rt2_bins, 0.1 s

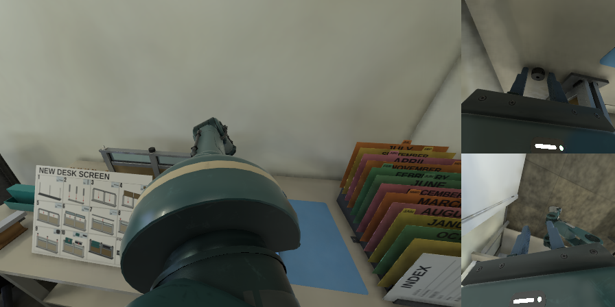R 276 -371 290, 0 0 -100, -96 -28 0, 34. L 75 790 17, -40 13 -91, -31 -95 0, 39. Base. Head 80 31. Camera 46 89 586, 16 85 -51, 98 -18 0

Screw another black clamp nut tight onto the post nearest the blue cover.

0 128 128 128 128 128 128 176 128 128 128 128 128 128 220 128 128 128 128 128
